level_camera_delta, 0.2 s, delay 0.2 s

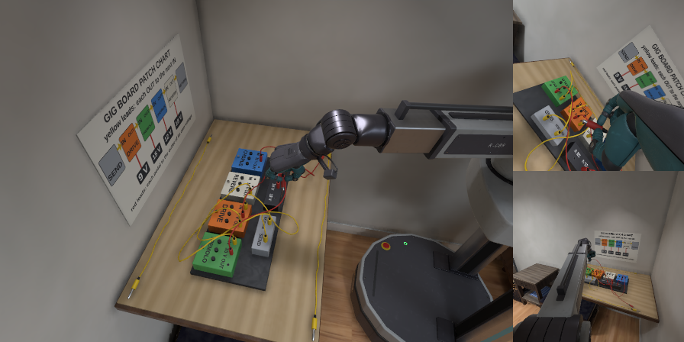R 64 610 546, 0 98 20, -100 0 4, 0, tips 17 37 104, 20 56 103, 7 33 70, -8 29 64, -17 31 57. Base. Camera 902, -1 72 69, 100 1 0

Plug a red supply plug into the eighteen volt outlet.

R479455533517493500500t502513491i501490494m500500500r500500499l501500501 B500500500
